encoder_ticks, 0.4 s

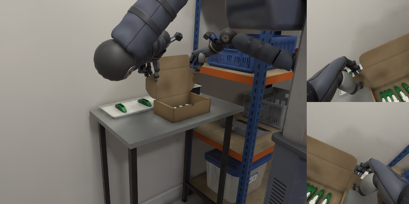R joints 13 13 -34 108 11 -63 33, 508 -14 170, 10 31 -95, 97 19 16, 22, tips 15 28 124, 24 66 125, 6 65 125, -10 40 66, -21 39 59. L joints -4 44 -28 127 1 -63 72, 449 213 171, 23 -23 -95, -95 -29 -16, 22, tips 15 -28 124, 24 -65 125, 6 -64 125, -10 -41 66, -22 -39 60. Torso joints 854. Base. Camera -463 558 395, 88 -34 -33, -36 -93 0
2193,2201,1660,3282,2170,1336,2421,22,15,28,124,24,66,125,6,65,125,-10,40,66,-21,39,59,2006,2550,1732,3497,2059,1330,2863,22,15,-28,124,24,-65,125,6,-64,125,-10,-41,66,-22,-39,60,854,0,0,2048

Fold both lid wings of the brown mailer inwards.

2193,2201,1659,3282,2169,1336,2421,12,15,33,124,24,61,125,6,60,125,-10,40,67,-21,39,59,2006,2550,1732,3497,2059,1330,2863,12,15,-32,124,24,-58,125,6,-58,125,-10,-41,65,-21,-39,60,854,0,0,2048
